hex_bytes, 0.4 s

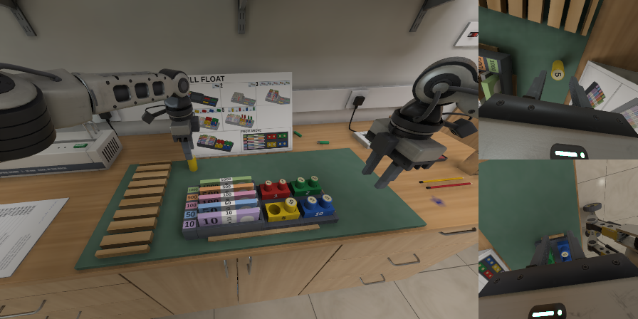R 314 289 279, 0 100 0, 12 0 -99, 33. L -161 340 445, 0 100 0, -12 0 99, 45. Base. Camera 435, 0 65 76, 100 0 0

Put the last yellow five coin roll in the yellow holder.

800800800800800800B257FF7F98FC800800800969800800800
